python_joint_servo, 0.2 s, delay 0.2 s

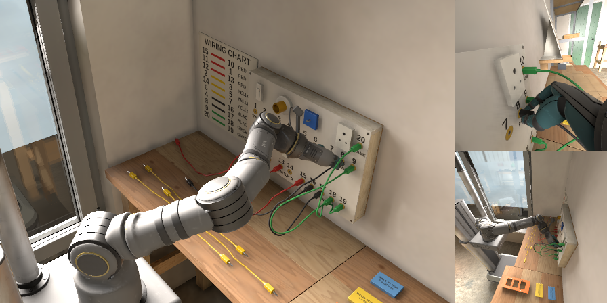R joints 45 67 82 87 -128 82 157, 669 -86 266, 79 -2 -62, -3 -100 0, 2, tips 9 29 104, 13 49 107, 5 38 52. Torso joints 573. Base. Camera -184 -690 993, 52 64 -57, 77 -63 0
arm.servo_j([0.781, 1.175, 1.427, 1.512, -2.232, 1.433, 2.746])
arm.gripper.move(0.002)
arm.move_thumb(0.009, 0.029, 0.104)
arm.move_index(0.013, 0.049, 0.107)
arm.move_middle(0.005, 0.038, 0.052)
torso.move(0.573)
base.move(0.000, 0.000, 0.000)

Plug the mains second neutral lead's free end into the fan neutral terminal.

arm.servo_j([0.799, 1.159, 1.442, 1.541, -2.219, 1.443, 2.747])
arm.gripper.move(0.009)
arm.move_thumb(0.009, 0.023, 0.104)
arm.move_index(0.012, 0.056, 0.106)
arm.move_middle(0.005, 0.038, 0.053)
